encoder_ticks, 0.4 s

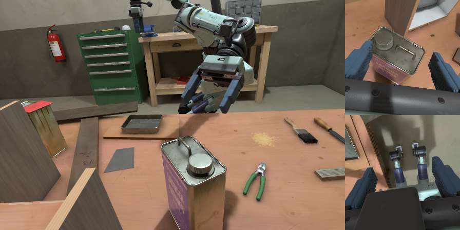R joints -42 29 -4 57 -21 97 34, 363 3 486, 0 0 -100, 0 -100 0, 94. L joints 53 39 -70 78 -66 -67 -91, 18 842 348, 49 67 -57, 81 -59 0, 94. Torso joints 161. Camera 41 1247 520, 12 -89 -45, -99 -9 -8
1572,2373,2004,2699,1809,3153,2438,94,2651,2488,1250,2930,1300,1288,1017,94,161

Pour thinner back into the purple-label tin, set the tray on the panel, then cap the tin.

done
